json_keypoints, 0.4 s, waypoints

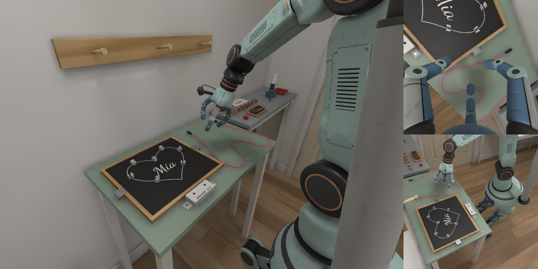R 402 -85 939, 31 16 -94, 46 -89 0, 68, tips 0 -49 147, 33 19 147, -33 19 147. Base. Camera -10 448 1271, 56 -66 -50, -75 -66 3
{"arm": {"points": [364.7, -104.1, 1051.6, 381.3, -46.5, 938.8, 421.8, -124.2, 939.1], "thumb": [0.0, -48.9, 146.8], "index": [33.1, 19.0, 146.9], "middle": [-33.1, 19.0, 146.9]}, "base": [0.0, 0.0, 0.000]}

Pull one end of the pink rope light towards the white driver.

{"arm": {"points": [431.6, -106.5, 1020.3, 469.8, -80.9, 905.4, 473.6, -140.9, 909.1], "thumb": [0.0, -29.7, 146.8], "index": [21.6, 12.5, 147.0], "middle": [-21.7, 12.5, 147.0]}}
